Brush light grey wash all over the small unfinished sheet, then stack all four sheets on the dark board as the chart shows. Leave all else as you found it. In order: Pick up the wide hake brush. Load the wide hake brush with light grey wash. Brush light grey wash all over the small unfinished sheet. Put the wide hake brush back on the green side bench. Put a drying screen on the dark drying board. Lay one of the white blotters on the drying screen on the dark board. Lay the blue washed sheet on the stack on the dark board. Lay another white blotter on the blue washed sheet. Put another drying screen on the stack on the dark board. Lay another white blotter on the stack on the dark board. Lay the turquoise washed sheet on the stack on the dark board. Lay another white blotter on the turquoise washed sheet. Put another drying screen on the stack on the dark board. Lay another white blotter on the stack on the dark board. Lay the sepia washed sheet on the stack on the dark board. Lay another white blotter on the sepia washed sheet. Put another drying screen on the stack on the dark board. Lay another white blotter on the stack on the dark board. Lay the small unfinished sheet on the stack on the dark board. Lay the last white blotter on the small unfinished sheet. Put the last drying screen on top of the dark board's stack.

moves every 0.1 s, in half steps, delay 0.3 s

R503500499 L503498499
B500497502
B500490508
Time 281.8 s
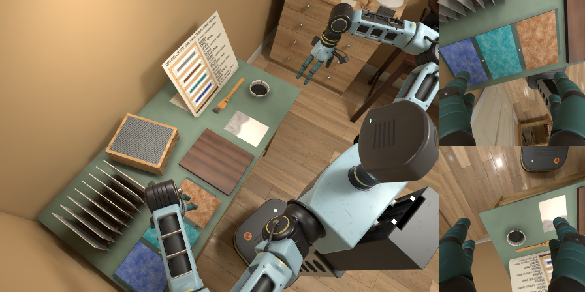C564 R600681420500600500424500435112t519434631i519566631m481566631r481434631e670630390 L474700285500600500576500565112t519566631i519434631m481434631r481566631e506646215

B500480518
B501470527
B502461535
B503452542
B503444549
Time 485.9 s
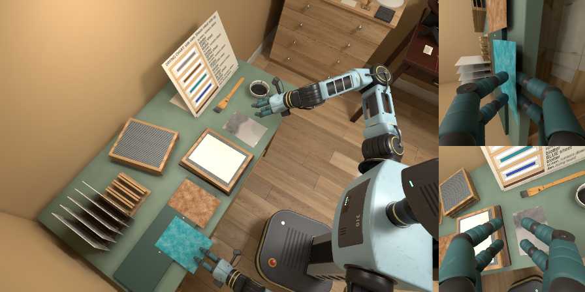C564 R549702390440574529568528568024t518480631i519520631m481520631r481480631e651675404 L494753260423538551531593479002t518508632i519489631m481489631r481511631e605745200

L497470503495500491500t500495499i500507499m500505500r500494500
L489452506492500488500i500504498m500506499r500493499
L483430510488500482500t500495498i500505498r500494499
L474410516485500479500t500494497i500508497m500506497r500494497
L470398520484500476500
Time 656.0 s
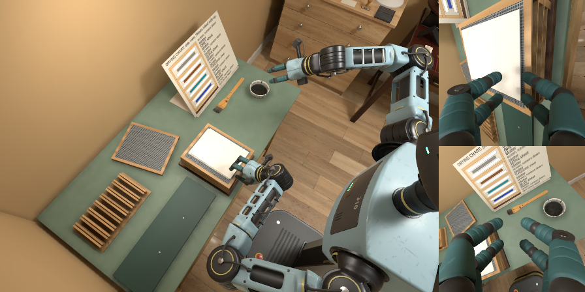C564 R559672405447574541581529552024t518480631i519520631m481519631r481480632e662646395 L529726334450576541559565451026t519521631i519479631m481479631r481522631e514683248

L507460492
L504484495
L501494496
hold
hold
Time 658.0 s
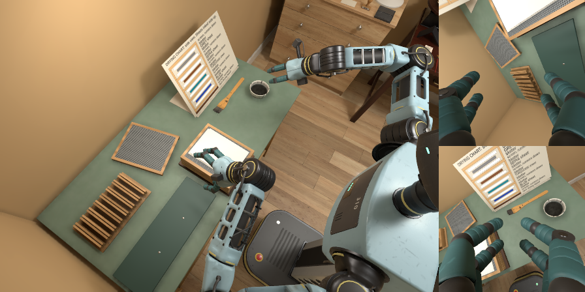C564 R559672405447574541581529552024t518480631i519520631m481519631r481480632e662646395 L498683318444574536528558424089t519553631i519447631m481447631r481553631e505659227

B507497503
B518492509
B531487516
B542483521
B549481525
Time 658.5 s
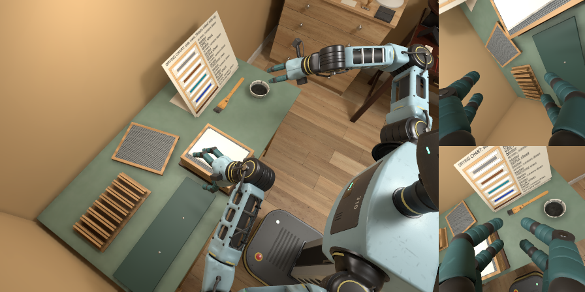C564 R557671406446574541580529553024t518480631i519520631m481519631r481480632e659645398 L497683318443574536529559424089t519553631i519447631m481447631r481553631e504659229

B551480526
B548481524
B541483520
B531488515
B518493509
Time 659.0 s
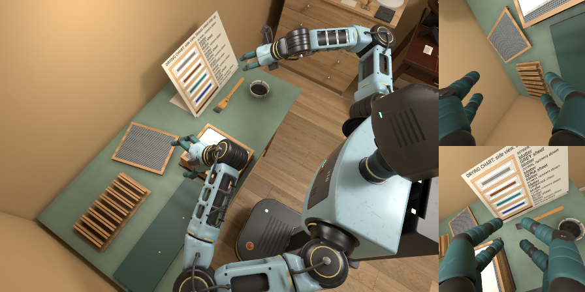C564 R530672423444575536575529559024t518480631i519520631m481519631r481480632e634645422 L477684330441575530535558427089t519553631i519447631m481447631r481553631e493659240

hold
hold
hold
hold
hold
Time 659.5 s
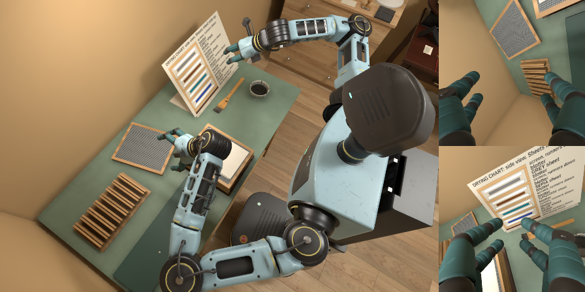C564 R521672426442574534574529561024t518480631i519520631m481519631r481480632e625646430 L471683333439574529537558428089t519553631i519447631m481447631r481553631e489659243

hold
hold
hold
hold
L501498496
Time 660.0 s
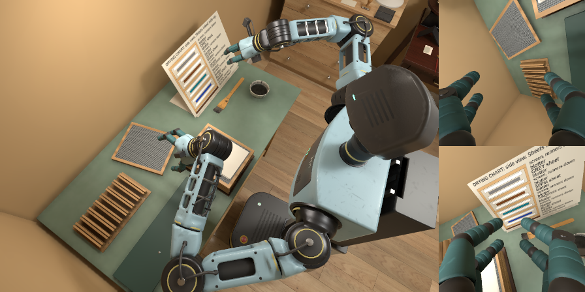C564 R520672427443574534574529561024t518480631i519520631m481519631r481480632e624645430 L471683333440574529537558428089t519553631i519447631m481447631r481553631e489659244

hold
hold
R501502498 L501502498
R503508497e498510499 L503510497e501512503
R503522497e497524501 L503522497e499524502
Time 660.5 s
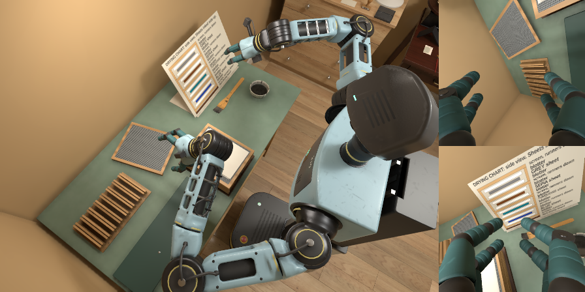C564 R521672427442574534574529561024t518480631i519520631m481519631r481480632e624645430 L471683333440574529537558428089t519553631i519447631m481447631r481553631e489659244

R501538496e497540501 L503538499e499540502
R501554498e497550501 L501552498e500552500
R501564498e500556500 L501564498e501558498
R501566498e500558500 L501566498e501562498
R501562496e500558500 L501564498e500562500
